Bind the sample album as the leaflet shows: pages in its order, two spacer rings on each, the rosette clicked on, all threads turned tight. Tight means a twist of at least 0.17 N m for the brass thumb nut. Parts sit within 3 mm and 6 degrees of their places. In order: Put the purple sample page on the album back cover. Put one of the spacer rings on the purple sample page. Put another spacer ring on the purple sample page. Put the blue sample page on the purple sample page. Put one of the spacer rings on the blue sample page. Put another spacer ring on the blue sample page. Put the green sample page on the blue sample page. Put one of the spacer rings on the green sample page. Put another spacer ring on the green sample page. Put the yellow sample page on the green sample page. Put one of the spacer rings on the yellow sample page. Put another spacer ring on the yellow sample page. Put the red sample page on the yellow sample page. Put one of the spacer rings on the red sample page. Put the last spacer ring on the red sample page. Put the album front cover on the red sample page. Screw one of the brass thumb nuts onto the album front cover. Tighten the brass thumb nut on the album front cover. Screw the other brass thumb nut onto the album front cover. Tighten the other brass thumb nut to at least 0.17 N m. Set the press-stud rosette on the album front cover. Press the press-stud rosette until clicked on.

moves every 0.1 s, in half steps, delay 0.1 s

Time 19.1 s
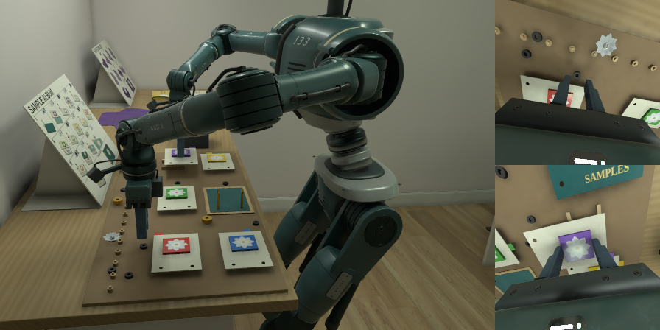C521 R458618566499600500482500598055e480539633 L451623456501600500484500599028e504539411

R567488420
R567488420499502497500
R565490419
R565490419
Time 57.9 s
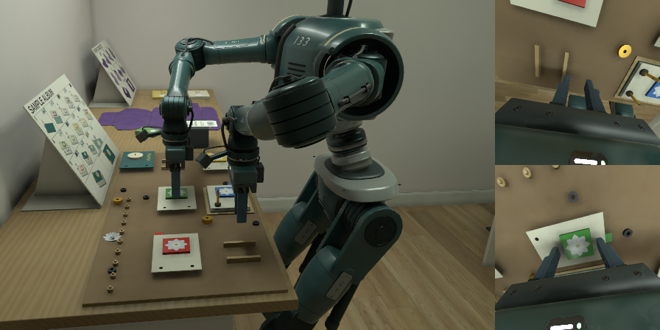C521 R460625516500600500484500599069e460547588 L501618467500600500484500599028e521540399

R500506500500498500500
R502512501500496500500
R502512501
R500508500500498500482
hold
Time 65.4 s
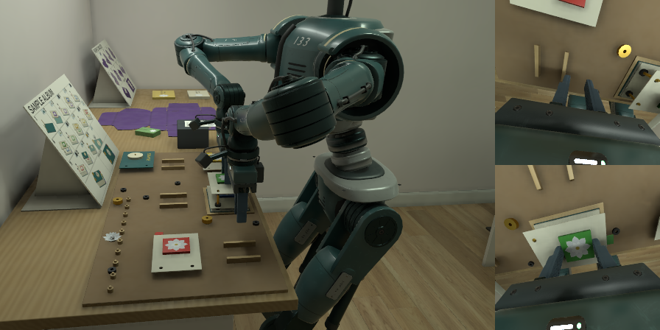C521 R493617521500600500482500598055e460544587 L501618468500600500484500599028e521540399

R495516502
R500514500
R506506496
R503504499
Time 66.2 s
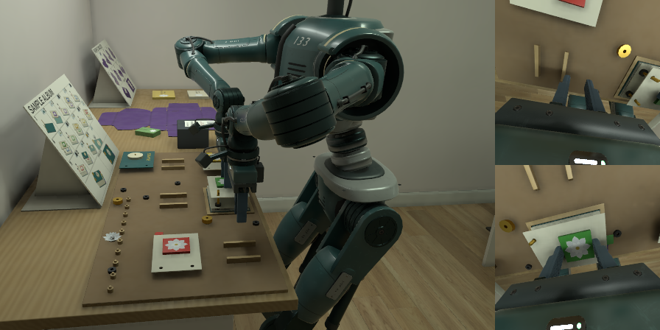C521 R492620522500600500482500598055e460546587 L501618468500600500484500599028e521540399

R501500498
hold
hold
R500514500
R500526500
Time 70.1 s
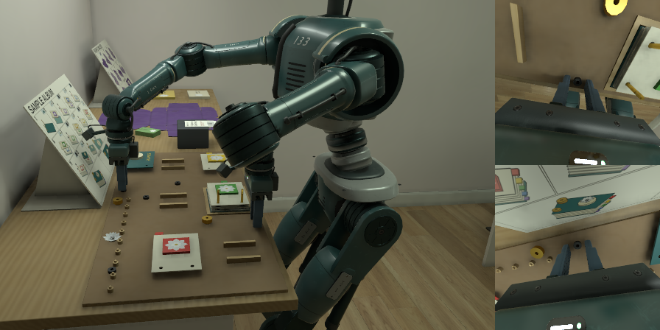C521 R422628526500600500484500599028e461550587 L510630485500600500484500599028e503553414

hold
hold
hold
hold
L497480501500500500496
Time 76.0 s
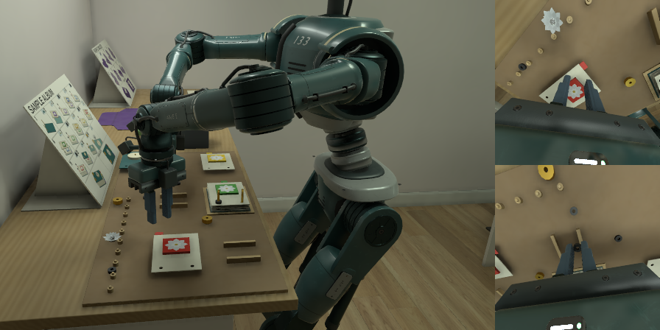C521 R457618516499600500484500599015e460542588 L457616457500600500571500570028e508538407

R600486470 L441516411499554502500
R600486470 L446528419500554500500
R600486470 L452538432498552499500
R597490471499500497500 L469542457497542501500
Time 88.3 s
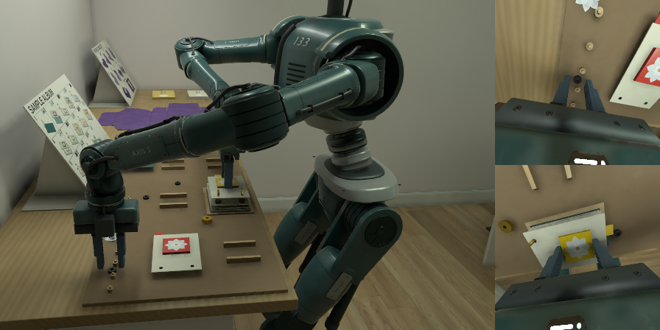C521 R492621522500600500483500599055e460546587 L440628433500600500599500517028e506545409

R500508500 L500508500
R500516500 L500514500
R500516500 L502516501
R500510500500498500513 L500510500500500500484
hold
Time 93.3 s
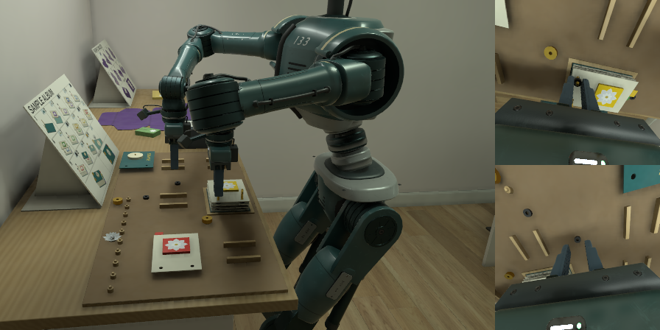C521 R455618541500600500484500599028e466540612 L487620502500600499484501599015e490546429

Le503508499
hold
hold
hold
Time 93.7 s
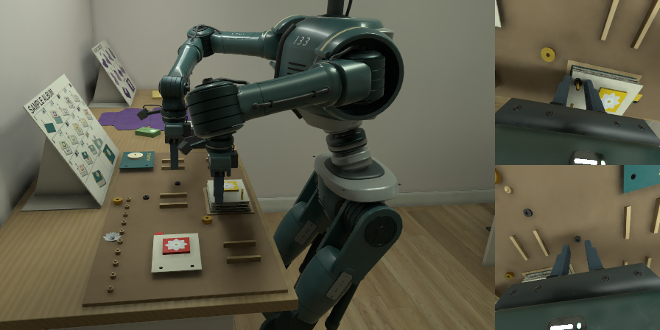C521 R455618541500600500484500599028e466539612 L487623502500600500484500599028e490548429

L500500500
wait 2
L500478500
L498454495500500500540
L492450476500500500540
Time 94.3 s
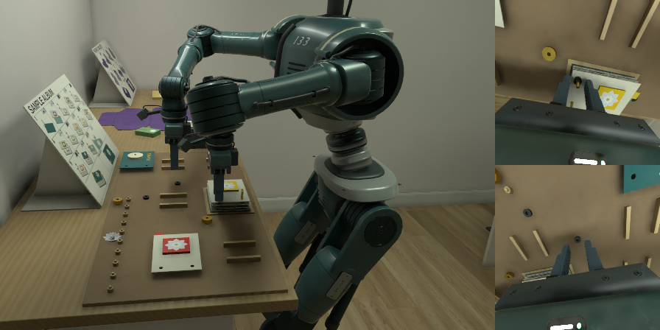C521 R455618541500600500484500599028e466539612 L487620501500600500484500599028e490547429

L483460452501500498538
L472480424
L463498406e554480432
L462510397
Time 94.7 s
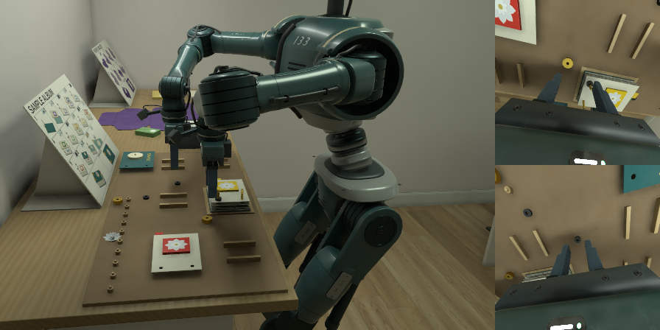C521 R455618541500600500484500599028e466540612 L481614487500600501484499599068e499540416

R500504500 L462512397
R503522499 L461514397497500501500
R509546499 L462520399
R508552501 L464526404
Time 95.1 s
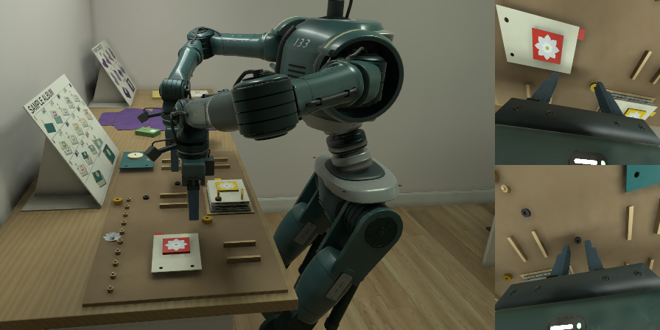C521 R456621541500600500484500599028e466541612 L474616467500600500484500599070e509540406

R506544500 L469534415e536506477
R504524499 L479538441e519506488
L487534470
L497522490
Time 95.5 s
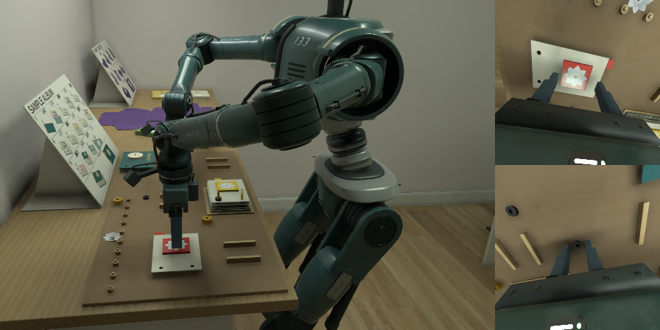C521 R457628540500600500484500599028e466545610 L469624452501600500484500599070e517542401

R500500500
hold
hold
hold
R500506500
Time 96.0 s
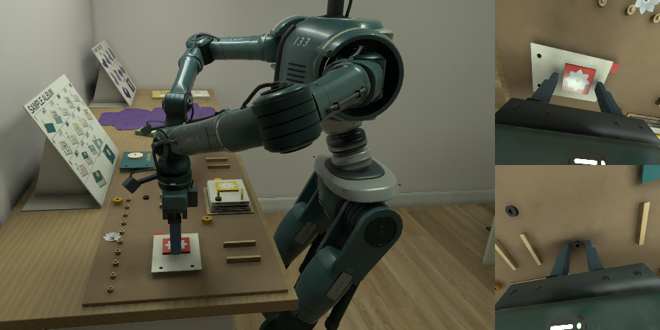C521 R457628540500600500484500599028e466545610 L469625451500600500484500599070e517542401

R500512500
R500512500
R500508500503500499483
R500504500
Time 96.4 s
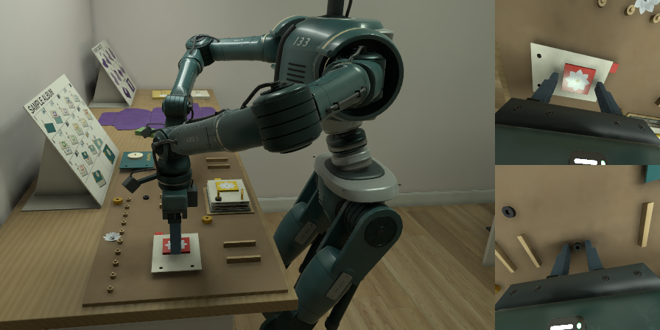C521 R457630540500600500484500599028e466546610 L469625451500600500484500599070e517542401

R500502500500500500500
hold
hold
hold
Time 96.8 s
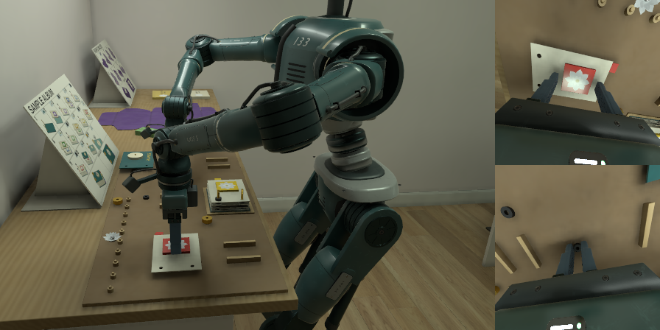C521 R457631540500600500484500599014e465547610 L469625452500600500484500599070e517542401

R503482497500500500496
R512464491
R532454471
R552456451
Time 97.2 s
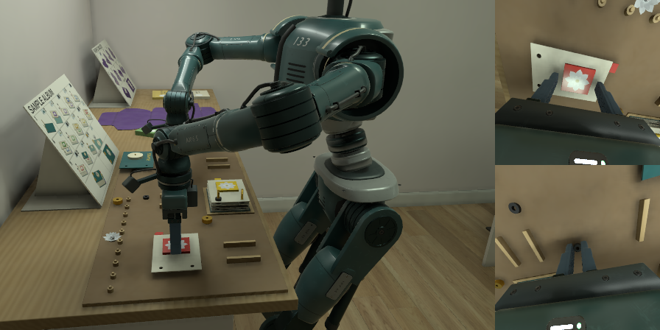C521 R459626539500600500484500599014e465545610 L469625452500600500484500599070e517542401

R567466439
R574474435
R577480434e482494426
R576480431
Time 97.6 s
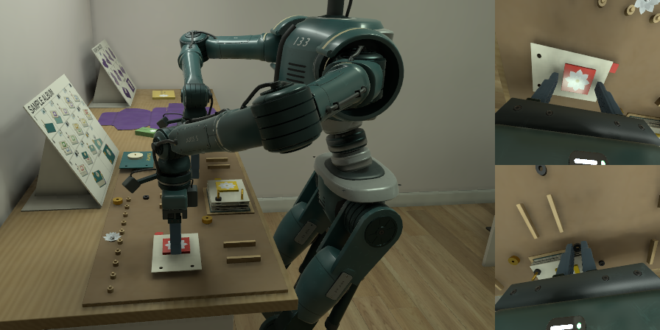C521 R473619527499600501484499599014e462543600 L469625452500600500484500599070e517542401

R575480433
R574482435
R574484437
R566488441
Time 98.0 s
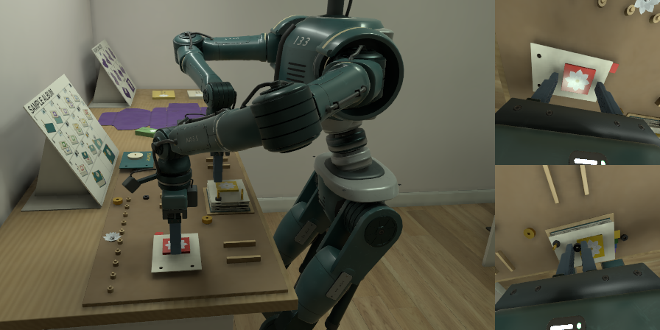C521 R489615513499600501484499599014e460543582 L469625452500600500484500599070e517542401

R550496454
R532502471
R515504486499500497500
hold
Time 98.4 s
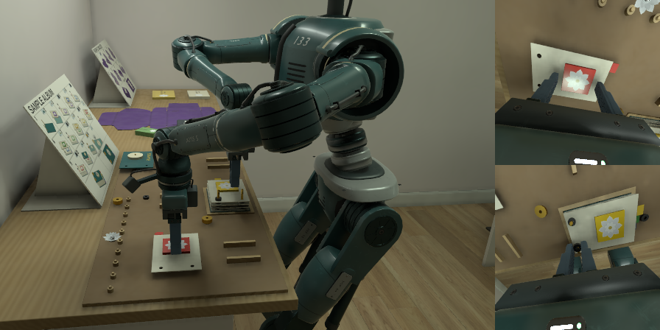C521 R498614504499600501484499599014e461544568 L469625451500600500484500599070e517542401

hold
hold
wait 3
R512504502
R521506506
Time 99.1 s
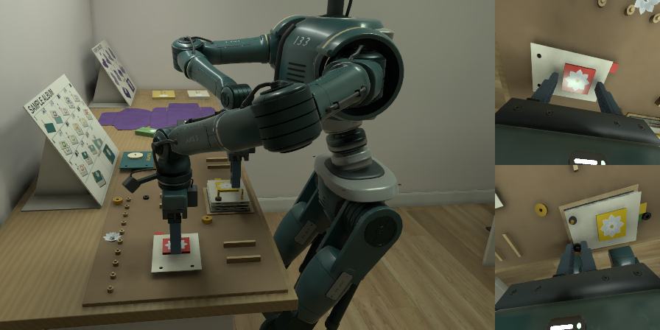C521 R498614504500600500484500599014e461544568 L469625451500600500484500599070e517542401

R522506504
R514506503
R508506501
R504506501
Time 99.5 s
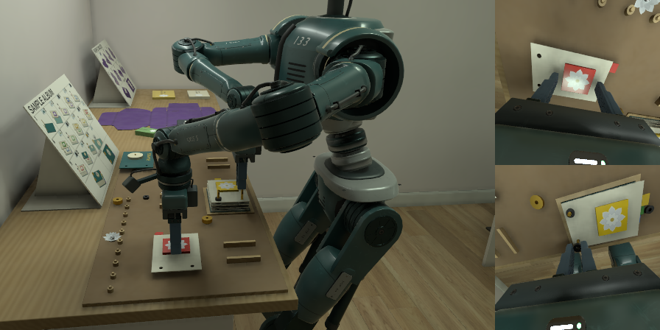C521 R502616505500600500484500599014e461546567 L469625451500600500484500599070e517542401

R500508500
R500508500
hold
hold
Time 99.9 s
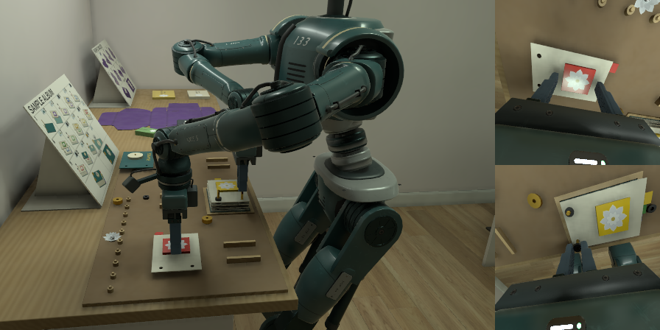C521 R503617505500600500484500599014e461546566 L469625451500600500484500599070e517542401

hold
R498516499 L498504499500498500500
R498532499 L500510500
R500532500 L500512500
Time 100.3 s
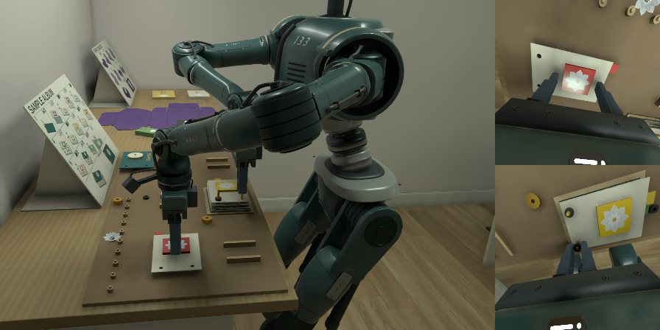C521 R503619505500600500484500599014e461547566 L468626451500600500483500599070e517542401

R499522502499500502513 L500508500500500500482
L500504500
R500504500500500500500
hold
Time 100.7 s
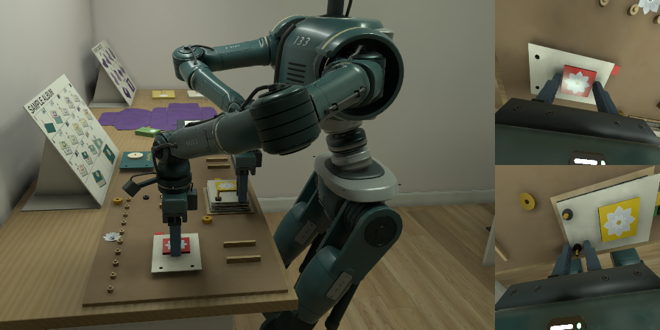C521 R503623505500600500484500599027e462550566 L468627452500600500483500599057e516543402

hold
hold
L500500500500500500496
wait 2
R500476500
R497456503
R478452515
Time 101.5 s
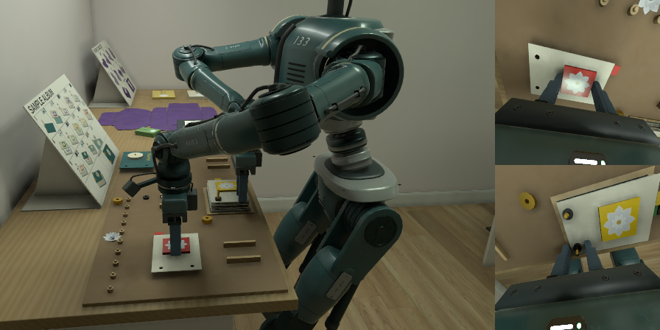C521 R503622505500600500484500599027e462549566 L468627452500600500483500599055e516543402

R453460530 L500498500
R429476545 L502482505
R417492555 L503464514
R411502559 L510454542
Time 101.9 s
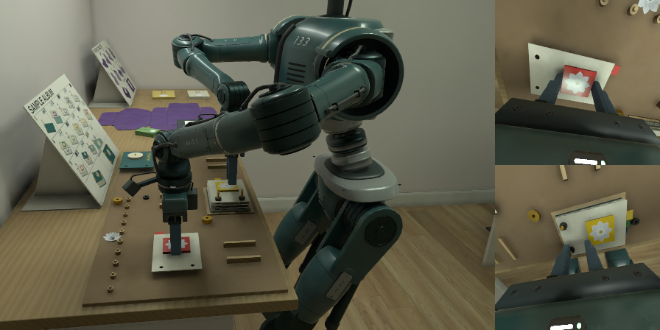C521 R494614511500600500484500599027e460543577 L469626452500600500483500599055e517543402

R409506559 L517456570
R409510559 L523466589
R409508559 L524474598e446488538
R409508559 L526482601e441490547
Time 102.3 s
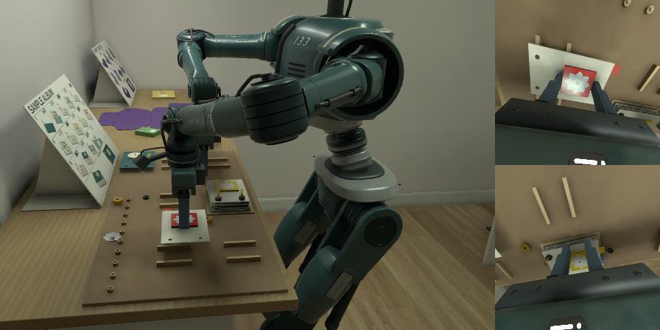C521 R474615523500600500484500599027e461541595 L472617465500600500483500599055e511540405

R409506559 L526486601e441500553
R411508559 L526488601e440504561
R411508559 L526490601e439502569
R413508558e512498532 L526494601e444504573
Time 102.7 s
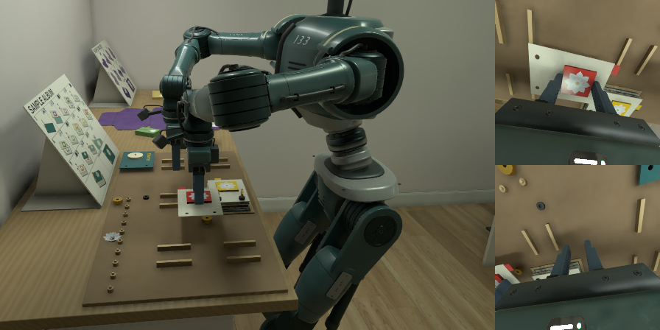C521 R455616535501600500484500599027e464540607 L477614486500600499483501599055e498540417

R420504552 L526494599503502499500e449508582
R439502540 L523496595e455510584
R460506528 L521502588e462512582
R478502513 L517506566500500500500
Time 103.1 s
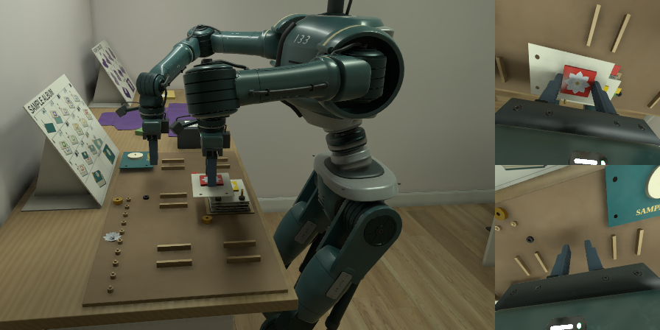C521 R439617546501600500484500599027e466540612 L482612507500600500484500599055e487541434

L511506540
L506506519
hold
hold
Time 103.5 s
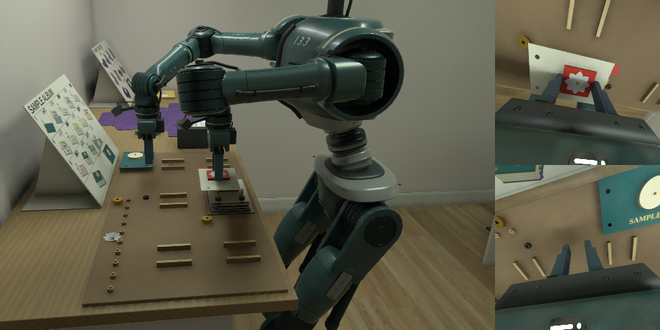C521 R436618548500600500484500599027e466540613 L485614517500600500484500599055e483543444

hold
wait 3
L509502505
L519506511
L525506513
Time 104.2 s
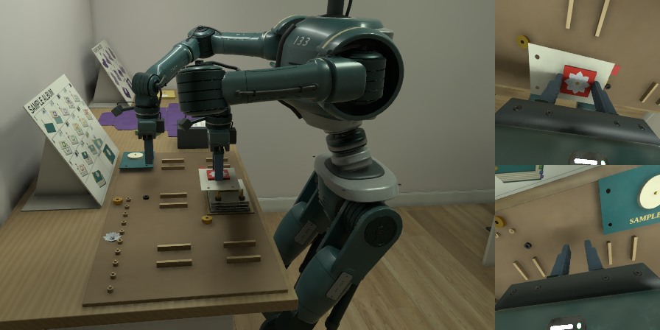C521 R436618547500600500484500599027e466540613 L486614518500600500484500599055e483543444

L523504513
L518504509500498500500
L511504506
L505506504
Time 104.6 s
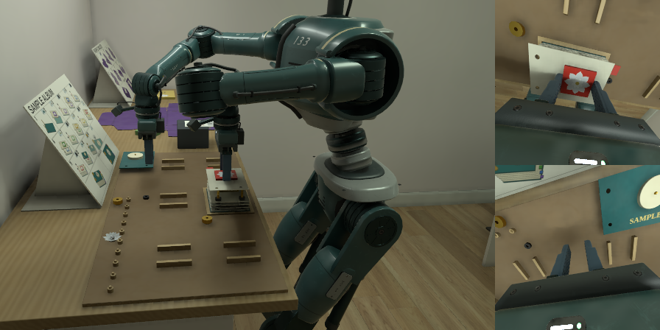C521 R436618547500600500484500599027e466540613 L491615520500600500483500599055e482545448

L502506501
L500508500
L498508499
L500506500
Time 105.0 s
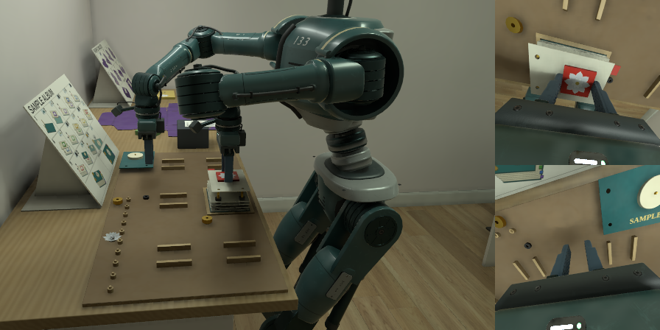C521 R436618547500600500484500599027e466540613 L491616521500600500483500599055e482545448

hold
hold
hold
L497508501
L497516503
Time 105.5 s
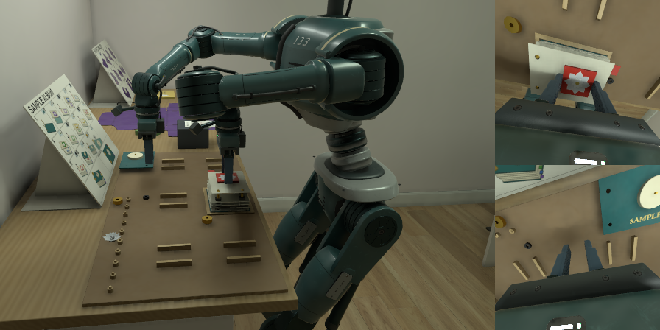C521 R436618547500600500484500599027e466540613 L491617521500600500483500599055e482546448

L500514500
L506506496
L503504499
L497504503
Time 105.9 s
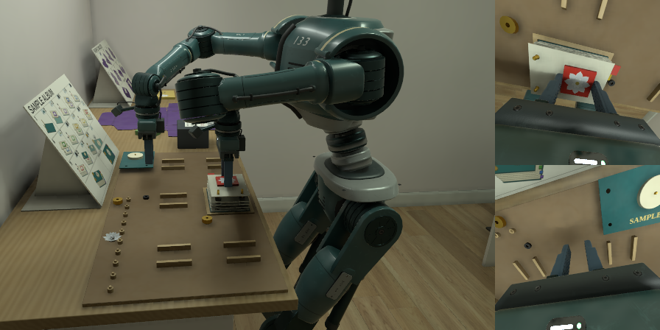C521 R436618548500600500484500599027e466540613 L491619521500600500483500599055e482547448

L497504503
L500504500
hold
hold
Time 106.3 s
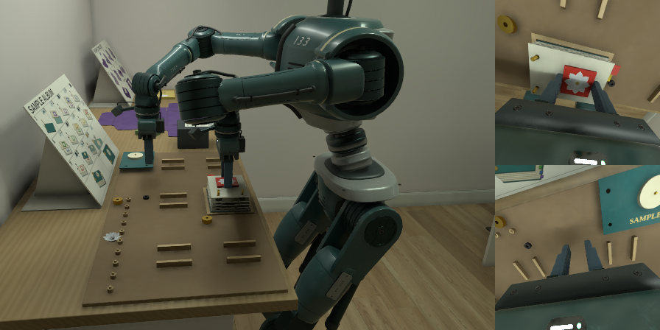C521 R436618547500600500484500599027e466540613 L491620521500600500483500599055e482548448

hold
L500504500
L500506500500500500513
L500506500
hold
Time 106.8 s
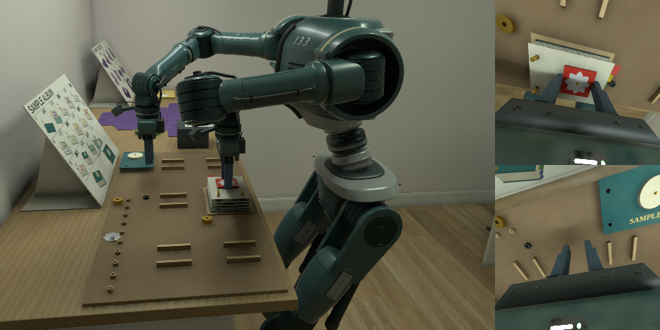C521 R436618547500600500484500599027e466540613 L491621521500600500483500599061e482549448

hold
hold
hold
L498482493500496500472
L496466482500492500500
